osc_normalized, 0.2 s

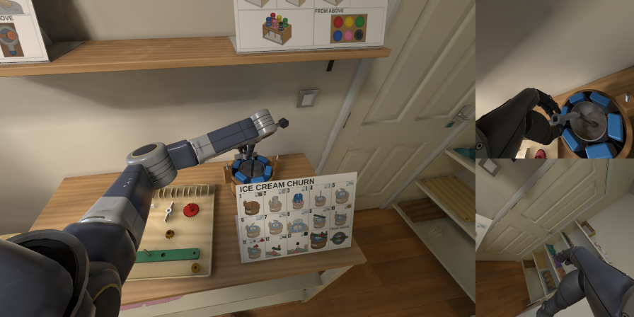R 357 -402 1279, 26 -33 -91, 89 -29 36, 96, tips 15 -12 123, 21 106 124, 4 106 125, -13 107 122, -28 104 102. L 649 144 1094, -1 1 -100, -75 -66 0, 16, tips 15 -31 124, 24 -63 125, 6 -61 126, -10 -43 56, -22 -42 51. Base. Camera 113 21 1598, 69 20 -69, 28 -96 0

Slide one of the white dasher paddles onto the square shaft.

[0.000, -0.004, -0.001, 0.000, 0.000, 0.000, -1.00, 0.000, 0.000, 0.000, 0.000, 0.000, 0.000, 0.000, 0.000, 0.000, 0.000, 0.000, 0.000, 0.000, 0.000, 0.000, 0.132, -0.082, 0.045, -0.010, -0.002, 0.060, 0.98, 0.000, -0.006, -0.006, 0.000, 0.006, -0.006, -0.004, 0.011, -0.005, 0.000, 0.000, 0.000, 0.000, 0.000, 0.000, 0.000, 0.000, 0.000]
